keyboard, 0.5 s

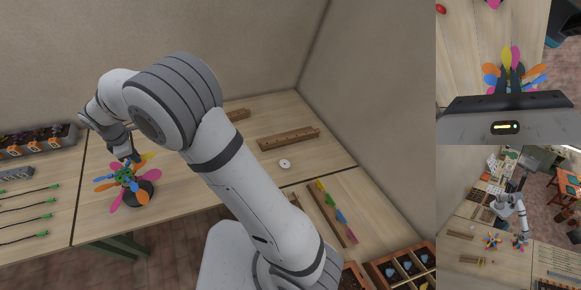R -290 578 371, 11 99 3, 37 -1 -93, 8. Base. Head 11 53. Camera 801, 0 80 60, 100 0 0

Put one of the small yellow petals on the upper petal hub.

> a15 f10 s25 e5 x2
